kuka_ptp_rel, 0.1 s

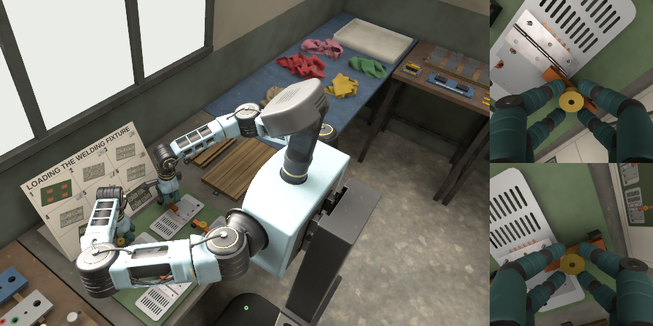R joints 77 10 -99 73 -100 75 -92, 491 -7 39, 0 -1 -100, 92 -39 1, 12, tips 18 -14 131, 19 15 131, -19 15 131, -19 -14 131. L joints 77 46 -99 91 -100 72 92, 493 219 39, 0 0 -100, 71 70 0, 12, tips 19 14 131, 19 -14 131, -19 -14 131, -19 15 131. Torso joints 766. Base. Camera -152 628 1139, 34 -62 -70, -82 -57 10

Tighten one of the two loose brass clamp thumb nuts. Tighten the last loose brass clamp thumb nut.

R: PTP_REL {A1 0.22, A2 0.11, A3 -0.52, A4 0.29, A5 0.22, A6 -0.53, A7 -12.07}
R: GRIP(12.2)
L: PTP_REL {A1 -0.27, A2 0.05, A3 0.16, A4 0.00, A5 -0.28, A6 -0.07, A7 12.14}
L: GRIP(12.2)
